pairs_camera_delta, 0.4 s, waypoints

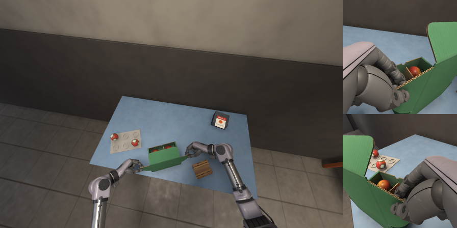R 103 256 767, -61 70 36, -56 -71 43, 0, tips 15 40 124, 21 54 125, 5 52 124, -11 40 64, -27 38 57. L -179 320 729, 74 39 55, -8 85 -51, 0, tips 15 -39 124, 21 -54 125, 5 -51 124, -11 -40 64, -27 -37 58. Base. Head -12 60. Camera 978, 0 -50 -87

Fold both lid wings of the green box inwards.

R: position x=-20 y=-17 z=+9 rotation rx=+0.0 ry=-9.2 rz=-14.6 thumb thumb_x=+3 thumb_y=+21 thumb_z=-9 index index_x=-1 index_y=-10 index_z=-4 middle middle_x=+0 middle_y=-7 middle_z=-4 ring ring_x=+0 ring_y=+0 ring_z=-5 little little_x=+0 little_y=+0 little_z=-3 | L: position x=+8 y=-23 z=+13 rotation rx=+0.0 ry=+9.2 rz=+14.5 thumb thumb_x=+2 thumb_y=-20 thumb_z=-8 index index_x=-1 index_y=+11 index_z=-4 middle middle_x=+0 middle_y=+7 middle_z=-4 ring ring_x=+0 ring_y=+0 ring_z=-4 little little_x=+0 little_y=+0 little_z=-4 | base forward=+0 left=+0 turn_left=+0.0
